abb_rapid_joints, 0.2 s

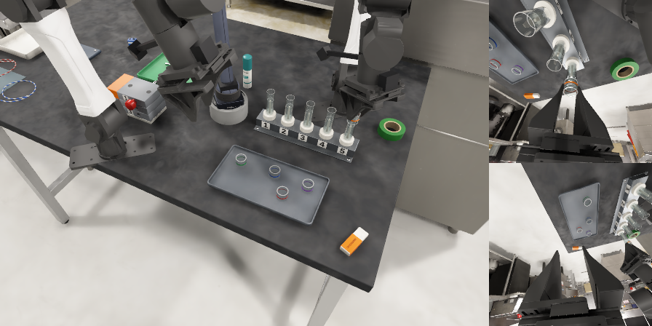R joints 50 -13 95 73 88 5, 221 -95 218, 25 35 -90, -72 69 7, 42. L joints 26 -31 128 70 99 35, 201 235 114, 27 5 -96, -19 98 0, 24. Camera 682 -129 603, -63 16 -76, 25 97 -1
T_ROB_R: MoveAbsJ [49.7,-12.9,94.7,72.7,88.0,4.6], vmax, fine, tool0;
T_ROB_R: g_MoveTo 41.8;
T_ROB_L: MoveAbsJ [25.5,-30.7,127.6,70.2,99.3,35.3], vmax, fine, tool0;
T_ROB_L: g_MoveTo 23.9;

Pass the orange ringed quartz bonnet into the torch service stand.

T_ROB_L: MoveAbsJ [25.5,-30.7,128.8,69.1,99.4,35.4], vmax, fine, tool0;
T_ROB_L: g_MoveTo 20.8;
